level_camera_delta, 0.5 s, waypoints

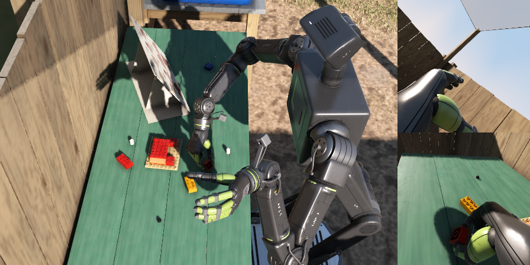R 54 1478 1171, 34 90 -26, -63 1 -78, 16, tips 15 26 124, 15 68 125, 7 44 66, -10 41 58, -21 41 53. L 8 890 630, -98 -16 -11, -16 35 92, 96, tips 15 12 123, 21 -106 124, 4 -106 125, -13 -107 122, -28 -104 102. Base. Camera 1512, 1 74 67, 100 -2 0

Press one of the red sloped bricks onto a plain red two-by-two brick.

R503499497527506532485t500505499i500495499m500500500r500500500l501499500 L500500500500500500500 B500500500
